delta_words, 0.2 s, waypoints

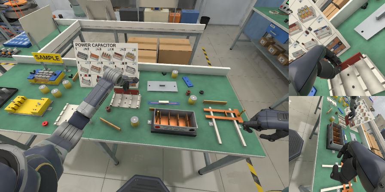R 407 439 179, 0 100 0, -86 0 51, 13, tips 17 27 106, 17 66 108, 6 44 74, -10 40 66, -22 40 59. L -118 575 533, 0 100 0, -10 0 -100, 0, tips 15 -40 124, 23 -53 125, 6 -53 125, -10 -40 61, -21 -39 55. Base. Head 6 50. Camera 646, 0 77 64, 100 0 0

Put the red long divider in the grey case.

R right 0 open 1t501500500i500500500m500500500r500500499l500500500 L right 33 up 32 near 6 tipaway 0t502481492i498510496m499510495r500499497l500499498 B500500500
